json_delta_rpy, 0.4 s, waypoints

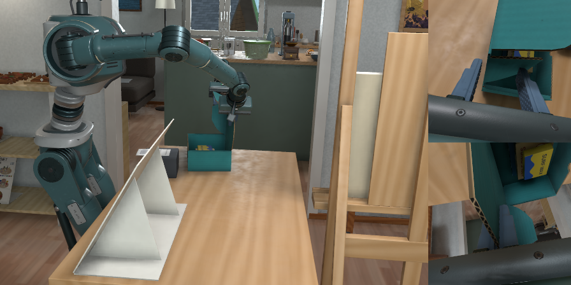R 540 9 177, -4 64 -77, -100 -2 3, 3. L 517 203 178, 0 -71 -70, -100 -2 2, 48. Base. Camera 414 -1687 590, 4 96 -28, 100 -3 2

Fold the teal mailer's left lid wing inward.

{"right": {"position": {"x": -0.2, "y": 1.4, "z": 0.1}, "rotation": {"roll": 0.0, "pitch": 0.0, "yaw": -0.1}, "grip": 0.00}, "left": {"position": {"x": 4.7, "y": -20.2, "z": 0.6}, "rotation": {"roll": 0.1, "pitch": -0.2, "yaw": 0.0}, "grip": 0.22}}
